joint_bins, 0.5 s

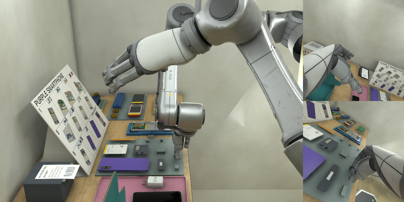R joints 97 24 -117 95 -90 86 2, 507 -118 21, 12 -4 -99, -5 -100 4, 2, tips 17 37 122, 19 64 124, 7 47 80, -11 44 71. L joints 44 64 -4 131 65 -84 104, 612 265 441, 33 -71 -62, -89 -45 5, 104, tips 9 10 133, 25 -112 135, 7 -113 135, -11 -113 131. Torso joints 721. Base. Camera 580 985 653, 1 -93 -36, -100 1 -4

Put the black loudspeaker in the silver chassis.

130 130 129 130 129 129 127 0 128 129 127 128 127 127 128 128 124 127 128 124 128 128 128 128 128 128 128 255 128 128 128 128 128 128 128 128 128 128 128 128 128 128 128 128
